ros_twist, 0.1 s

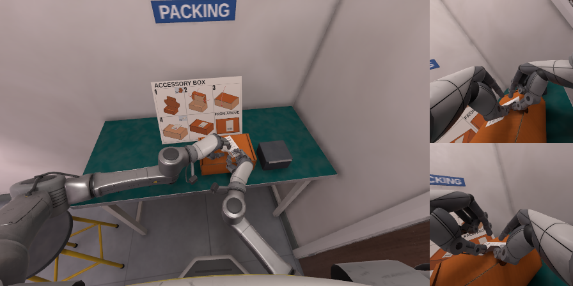R 543 -99 102, 89 22 -40, 42 -75 52, 10, tips 16 32 134, 17 70 136, 6 47 80, -11 44 71. L 544 -66 127, 34 -54 -77, -40 66 -64, 11, tips 15 -31 134, 17 -69 135, 7 -47 81, -11 -44 71. Base. Head -3 50. Camera 130 -3 675, 64 -3 -77, -5 -100 0

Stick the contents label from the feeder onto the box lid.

right_twist: {linear: {x: 0.000, y: 0.000, z: 0.000}, angular: {x: 0.00, y: 0.00, z: 0.00}}
right_gripper: {position: 0.011}
right_thumb: {thumb_x: 0.001, thumb_y: -0.006, thumb_z: 0.010}
right_index: {index_x: 0.000, index_y: 0.000, index_z: 0.000}
right_middle: {middle_x: 0.000, middle_y: 0.000, middle_z: 0.000}
right_ring: {ring_x: 0.000, ring_y: 0.000, ring_z: 0.000}
left_twist: {linear: {x: 0.020, y: 0.068, z: -0.022}, angular: {x: 0.58, y: 0.35, z: -0.04}}
left_gripper: {position: 0.011}
left_thumb: {thumb_x: 0.000, thumb_y: 0.000, thumb_z: 0.000}
left_index: {index_x: 0.000, index_y: 0.000, index_z: 0.000}
left_middle: {middle_x: 0.000, middle_y: 0.000, middle_z: 0.000}
left_ring: {ring_x: 0.000, ring_y: 0.000, ring_z: 0.000}
cmd_vel: {linear: {x: 0.000, y: 0.000}, angular: {z: 0.00}}
head: {pan: 0.00, tilt: 0.00}
